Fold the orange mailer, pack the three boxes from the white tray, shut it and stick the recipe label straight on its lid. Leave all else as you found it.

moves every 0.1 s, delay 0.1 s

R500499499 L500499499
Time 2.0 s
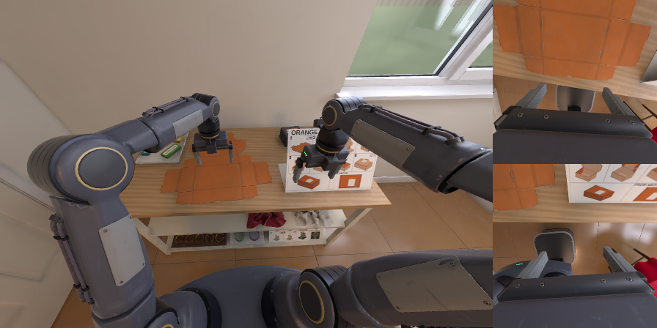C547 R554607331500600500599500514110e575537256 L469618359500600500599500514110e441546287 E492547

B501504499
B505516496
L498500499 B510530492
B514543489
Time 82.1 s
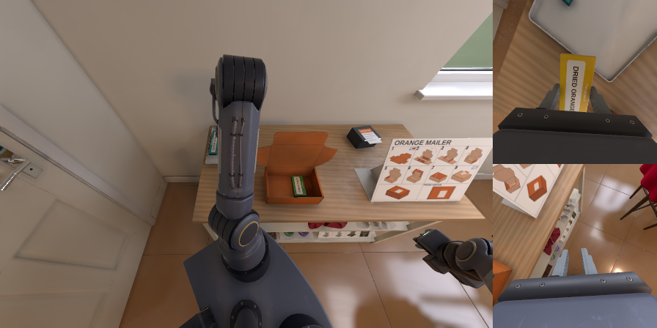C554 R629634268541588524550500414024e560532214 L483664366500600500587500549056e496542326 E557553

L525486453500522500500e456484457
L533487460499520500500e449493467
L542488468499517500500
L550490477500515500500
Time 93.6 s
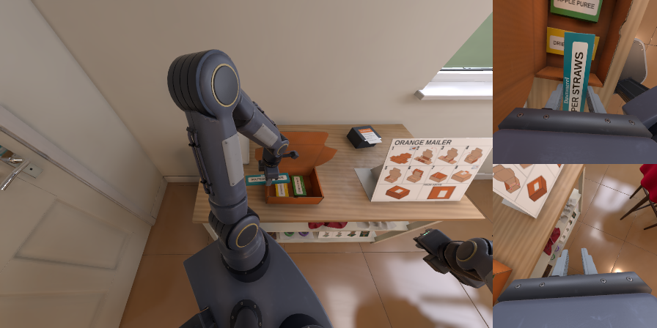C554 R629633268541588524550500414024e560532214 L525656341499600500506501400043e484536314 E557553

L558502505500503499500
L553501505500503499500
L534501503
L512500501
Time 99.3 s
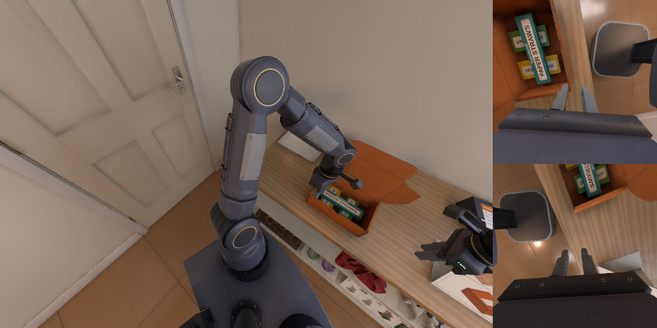C554 R626634267493599511584500554024e583540207 L570648320507599489416500446026e506542325 E557553

B502477560
B502480553
B502483546
B501487537
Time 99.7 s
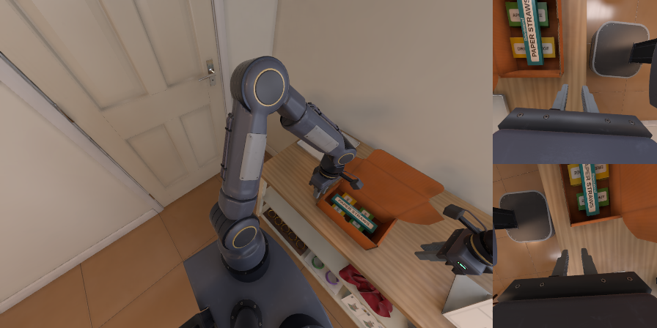C554 R626634267493599511584500554024e584540207 L570648320507599489416500446026e506542325 E557553

B500490527
B500493517
B500497508
hold
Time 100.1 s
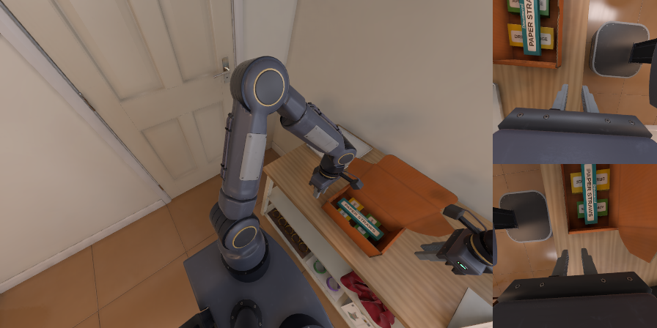C554 R625634267493599511584500554024e584540208 L570648320507599489416500446026e505542324 E557553

hold
hold
hold
E494500
E474499
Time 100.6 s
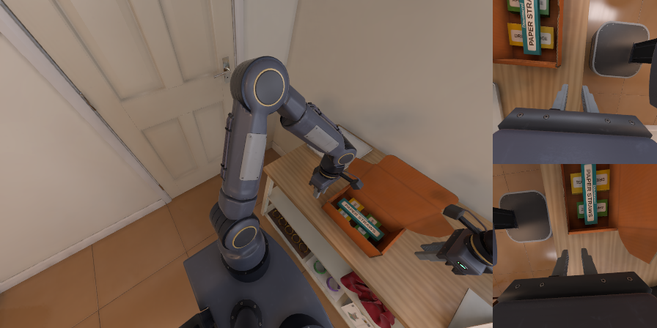C554 R625634267493599511584500554024e585540208 L570648320507599489416500446026e504542324 E557553

E444498
E410497
E381496
E362495
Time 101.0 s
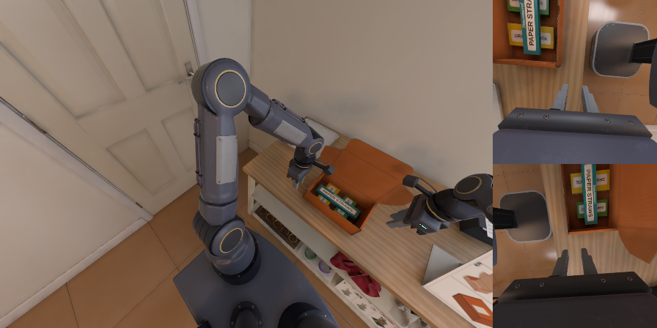C553 R612634297490599509568500573024e587540229 L545648335509599491432500427026e481542322 E543553

E356495
E363495
E382495
E410496
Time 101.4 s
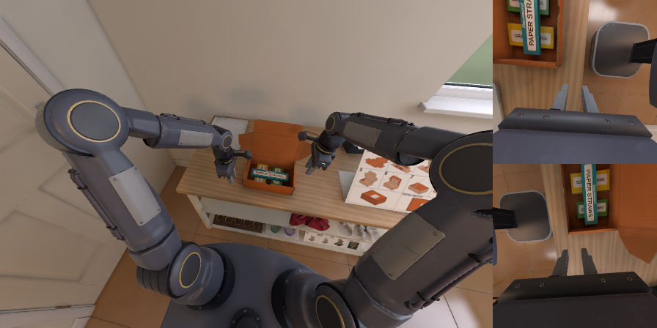C552 R553635349487599502514500599024e571541279 L477649342513599498486500401026e431542295 E508551

E445498
hold
hold
hold
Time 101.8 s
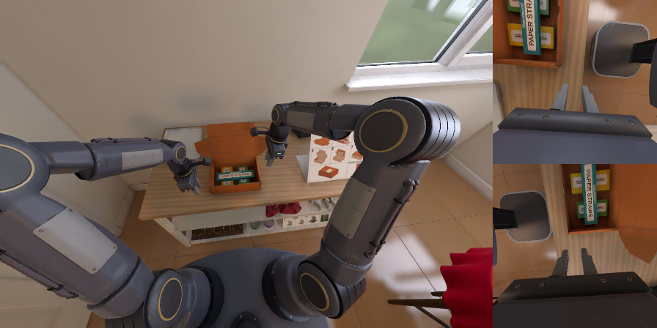C552 R522635358487599498489500599024e557541295 L450649333513599501511500401026e417542276 E494551

hold
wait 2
R510502522 L489495523
R521505544 L477490547
R526508554 L473488557
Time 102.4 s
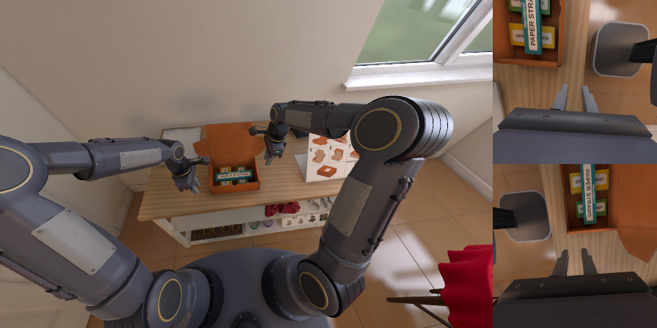C551 R523635362487599499489500599024e556542298 L447648337513599502511500401026e416544278 E494551

R524506552 L473487554
R516502554 L472486554
R506500553501499500500 L473486555
R500500532 L481486557
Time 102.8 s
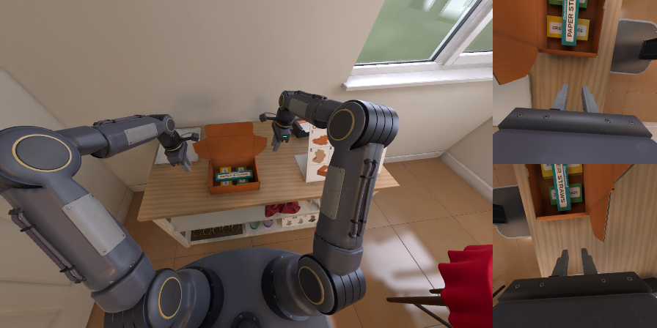C552 R532638385487599498489501599024e554554314 L435643360513599501511499401026e414552290 E494551

R499499510 L490486554501499500500
L497490533
L500496511
L500499501501500501500
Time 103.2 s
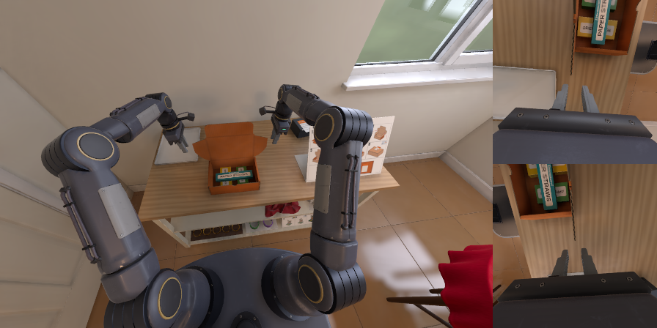C552 R532638393487599498488500599024e553560319 L430638381514599501512499401026e417563303 E494551

L500499500
hold
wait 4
L500499498
hold
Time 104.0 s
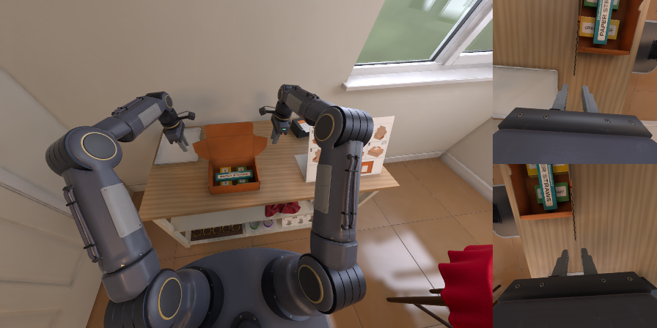C552 R532638394487599498488500599024e553560319 L430638382513599501512500401026e417563304 E494551

R501499499
hold
hold
R489500498499500500500 L511500501499501500500
R478501497498501500500 L522501503498501500500
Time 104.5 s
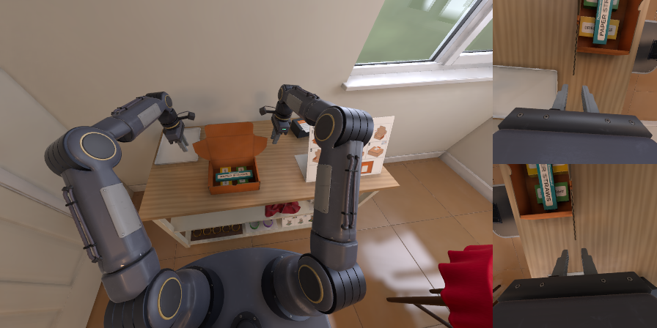C552 R532638394487599498488500599024e553560319 L430638381513599501512500401026e417563303 E494551

R474502497 L526502503498501500500
R476502496 L524502502
R485500497 L515501500e513499504
Le517495502
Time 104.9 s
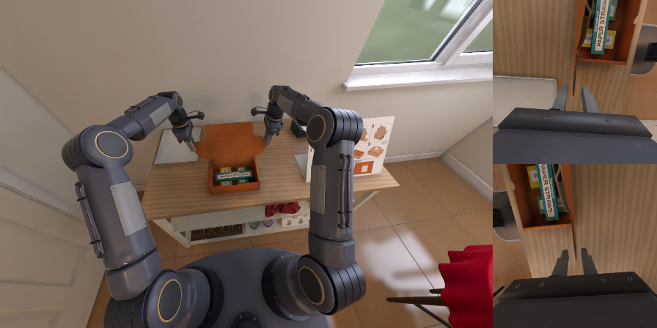C552 R523639393487599497489502599024e548561320 L439639383513599499510497401026e422565307 E494551

Le518494501
Le518495502
Le519496502
Le519498502
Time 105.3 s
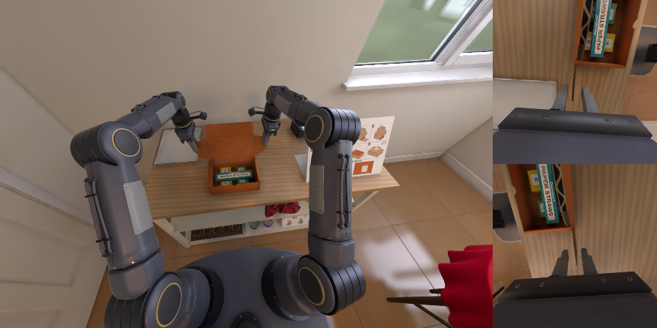C552 R521639393487599497489502599024e547561320 L441639383513599499510498401026e429562307 E494551

Le519499503
Le519499503
R500499499500500500476 L500499499500500500474e519500503
R500500497500502500500 L500499498500497500500e514500501
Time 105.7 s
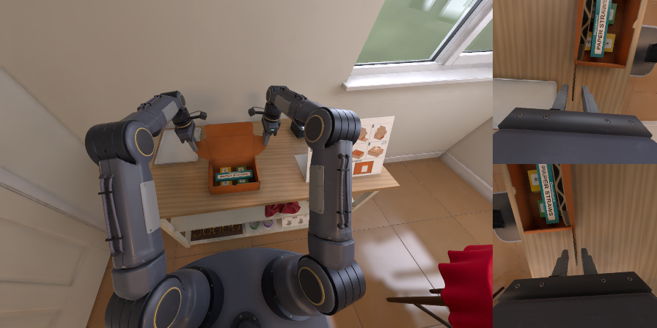C552 R521639393487599497489502599024e547561320 L441639383513599499510498401026e437560307 E494551

R501500496500506500500 L501499496500493500500e508498498
R500499493500513499500 L501499493500487500500
R500498490500518499500 L502499490500482500500
R499498487500524500500 L503499488500476501500
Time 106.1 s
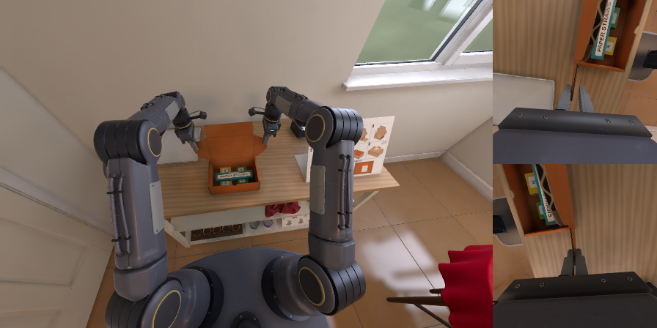C552 R521639391487599498499502600003e547559319 L441639382513599500521498402008e442558306 E494551

R498499486500528499500 L506499487500472501500
R496498486501531499500e489485485 L507499486501469501500
R494499486501531499500e487486485 L509499487501468501500
R493498486500531499500e487489486 L510499488500469501500
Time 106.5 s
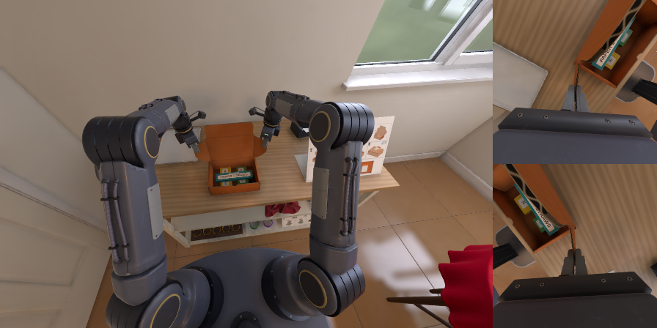C552 R520639386488599504538501592002e545553312 L443639377511599506558499418002e445552300 E494551

R492499487500531500500e486491487 L511499490500470501500
R490499488501531500500 L512500490501469500500
R489499489501530500500 L513500491501469500500
R488499490501530500500 L513500493501469500500e527498494
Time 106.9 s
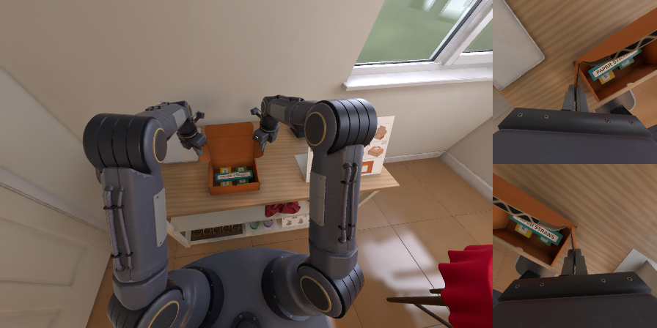C552 R517639381491599510576500565002e540547306 L448639372506599512589500454002e453548295 E494551

R487500492501531501500 L514500495501468500500e529501495
R487500493501532501500 L515500496501468500500
R487500494502530501500 L514501497502470500500
R491503491508521502500 L510504493508479500500
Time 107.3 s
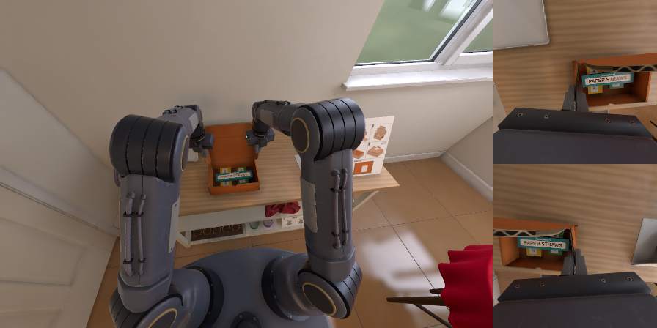C552 R511639378497599514597500524002e531546301 L454639370500599515600500500002e465547291 E494551

R497508486516510503500 L506508487516490501500
R502512481521502503500 L503512482521498502500
R502514482522500503500 L502514482522500502500
R502516484522500502500 L502516483522500502500
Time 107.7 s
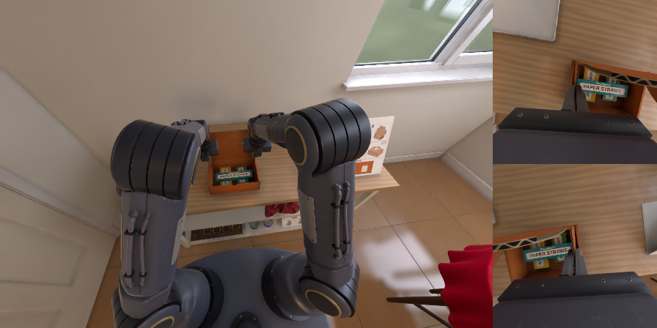C552 R509642373497593535600502505002e527541291 L457642366495594535598499519002e470543282 E494551

R501517485522500502500 L502517485522500503500
R501518486521500503500 L501518487522500503500
R501518488521500503500 L500518489521500503500
R500519491521500502500 L500519491521500503500
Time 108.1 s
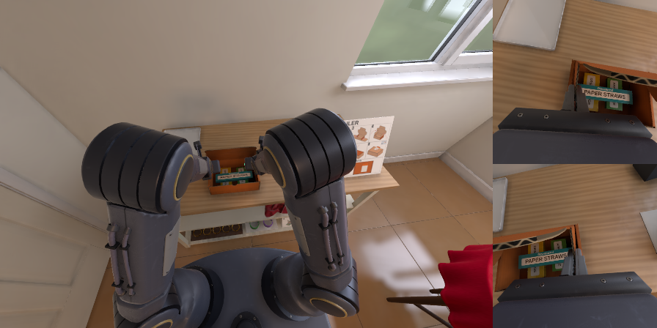C552 R510650367493576564600504506002e516541284 L458650360491576564598497518002e468541278 E494551

R500520493521500502500e450538514 L500520492521500502500e501525541
R501514495515500502500e465532514 L501514494516500501500e500523535
R501506497507500501500e484516507 Le499511517
hold
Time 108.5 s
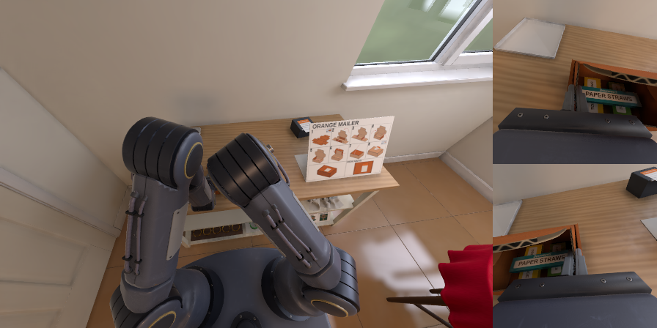C552 R511657363491554583600505508002e497555287 L458657357489554583599495516002e469549292 E494551

L501499500
R500500500500500501522
hold
hold
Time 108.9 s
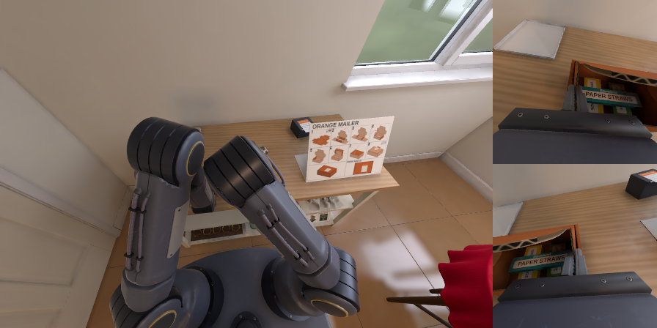C552 R511658363491554584600505508002e497555288 L458658357489554584599495516002e468549293 E494551

hold
hold
R500499499
hold
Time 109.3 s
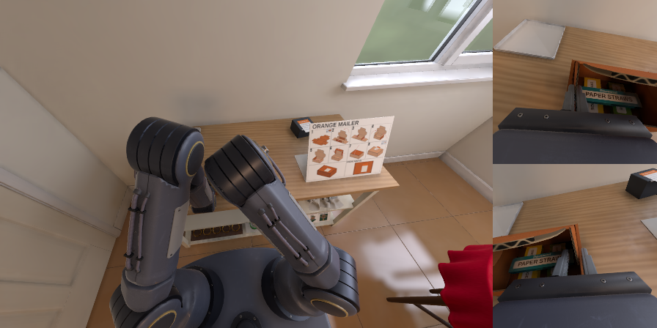C552 R511658364490554584600506508024e497555288 L458658357489554583599495516002e468549293 E494551

R501496495
R501492489
R502487479
R504482471
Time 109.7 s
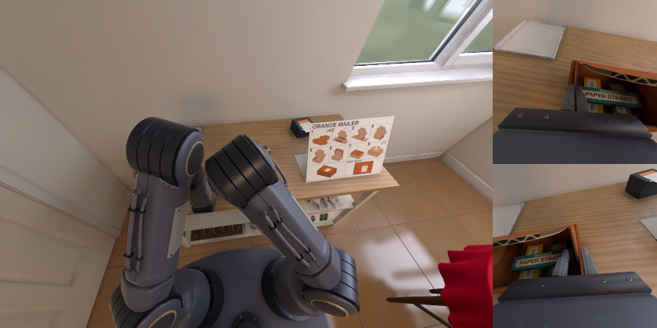C552 R511656361490554584600506508024e498553286 L458658357489554583599495516002e468549293 E494551

R519483476496501499500
R538490487489502498476
R545494501484503497500
R540494508483502497500
